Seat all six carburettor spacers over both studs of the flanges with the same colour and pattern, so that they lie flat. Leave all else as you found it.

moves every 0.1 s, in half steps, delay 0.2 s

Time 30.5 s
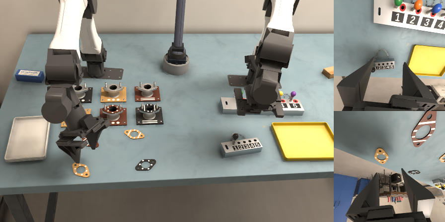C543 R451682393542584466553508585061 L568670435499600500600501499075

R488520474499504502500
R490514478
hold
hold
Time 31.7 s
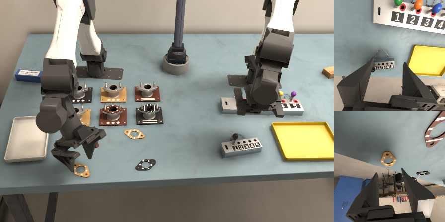C543 R449686389541584463559507580061 L568670435499600500600501499075

R495538493507510495500
R496542489508506497500
R496548489
R497546492
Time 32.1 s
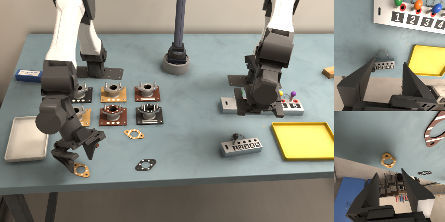C543 R449687389541583462563505578061 L568670435499600500600501499075

R496534489504502498500
R496524486501502498486
R495522488503502500500
R493524489503502500475
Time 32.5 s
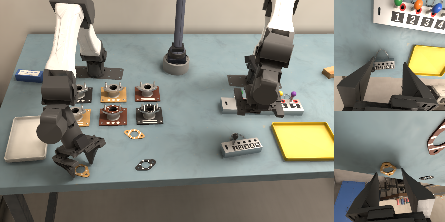C543 R448693389541585466563501578061 L568670435499600500600501499075

R492526491
R494526492503502500500
hold
hold
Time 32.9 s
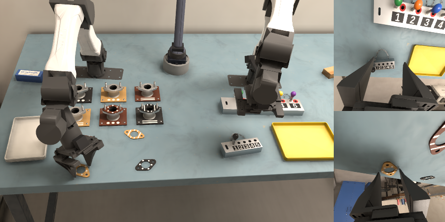C543 R448694388540585466564501577039 L568670435499600500600501499075

R497524497506502500496
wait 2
R513490524501490498490
R530458554501480498500
R544442593504468498500
R553430635507460498500
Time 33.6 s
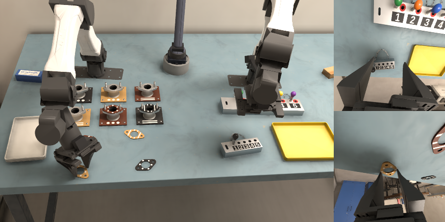C543 R448693388540585465564501577038 L568670435499600500600501499075

R562416658508452497500
R563416670507450495500
R555428679508448497500
R546444687510450495500
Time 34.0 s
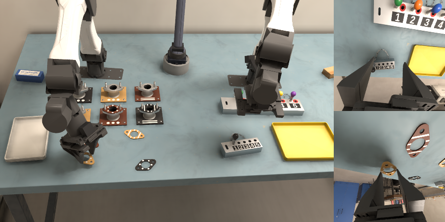C543 R453687399544585472554500584038 L568670435499600500600501499075

R540454690511450496500
R538460690510450495500
R533466686507452495500
R529474685505452494500
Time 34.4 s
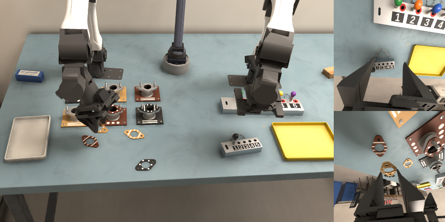C543 R459678420549585482537499593038 L568670435499600500600501499075

R523482685505452494500
R517492683506452492500
R511502678506452492500
R508512670506452492500
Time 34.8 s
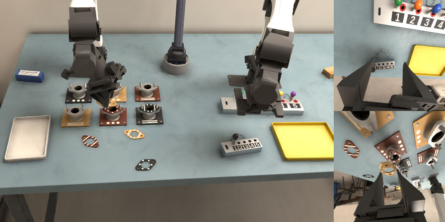C543 R463673443552585492518498598038 L568670435499600500600501499075

R506522647507456495500
R504530622508462497500
R502534586513472498500
R502532557517480499500
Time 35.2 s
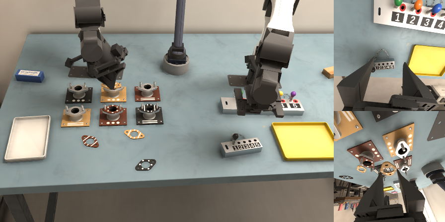C543 R464673464554584502499498600038 L568670435499600500600501499075

R503526534516488500500
hold
hold
R505508512507496498500
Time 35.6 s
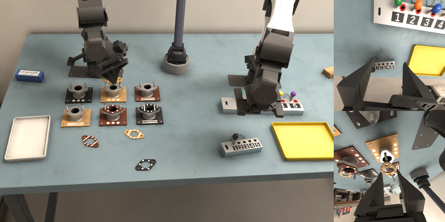C543 R464677473553584512489493599038 L568670435499600500600501499075

hold
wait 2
R504504498508500499500
R503504487511504502500
R503506484515504505500
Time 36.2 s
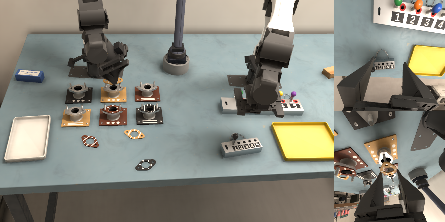C543 R464678474552584514488491599038 L568670435499600500600501499075

R504504483515504505500
R506502481513504503500
R503506487513502503500
hold
